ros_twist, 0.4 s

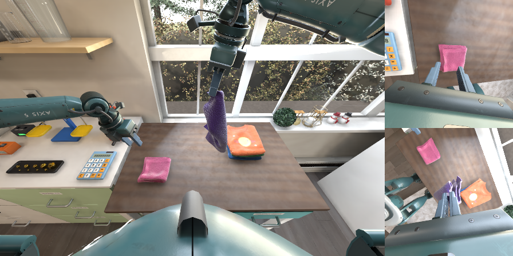R 451 -59 1207, 12 13 -98, 96 -28 8, 6. L 456 241 971, 13 -20 -97, -19 -97 17, 41. Base. Head 0 43. Camera 112 0 1377, 73 0 -68, 0 -100 0

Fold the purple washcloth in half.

right_twist: {linear: {x: -0.002, y: 0.019, z: -0.001}, angular: {x: -0.06, y: -0.05, z: 0.37}}
right_gripper: {position: 0.004}
left_twist: {linear: {x: 0.022, y: -0.064, z: 0.063}, angular: {x: -0.26, y: -0.42, z: -0.39}}
left_gripper: {position: 0.041}
cmd_vel: {linear: {x: 0.000, y: 0.000}, angular: {z: 0.000}}
head: {pan: 0.00, tilt: 0.00}
